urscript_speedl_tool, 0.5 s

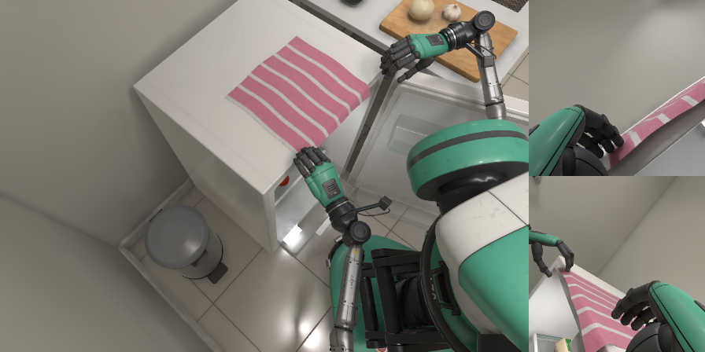R 311 743 602, -60 78 -19, -74 -63 -24, 52, tips 15 13 124, 21 80 125, 4 80 125, -12 80 122, -27 83 109. L 82 799 383, -37 58 72, 27 81 -52, 40, tips 15 -19 124, 21 -74 126, 4 -74 125, -12 -74 122, -28 -76 109. Camera 1637, -4 92 39, 100 5 0

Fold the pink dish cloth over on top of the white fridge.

speedl(in_tool([-0.010, 0.010, 0.082, 0.00, 0.00, 0.00]), a=5) # right
rq_move(43) # right
set_thumb([-0.001, -0.029, 0.000]) # right
set_index([0.000, 0.033, 0.000]) # right
set_middle([0.000, 0.031, 0.000]) # right
set_ring([0.000, 0.031, 0.000]) # right
set_little([0.000, 0.028, -0.006]) # right
speedl(in_tool([0.001, -0.004, -0.006, 0.00, 0.00, 0.00]), a=5) # left
rq_move(150) # left
set_thumb([0.000, 0.000, 0.000]) # left
set_index([0.000, 0.000, 0.000]) # left
set_middle([0.000, 0.000, 0.000]) # left
set_ring([0.000, -0.002, 0.000]) # left
set_little([0.000, -0.002, 0.000]) # left
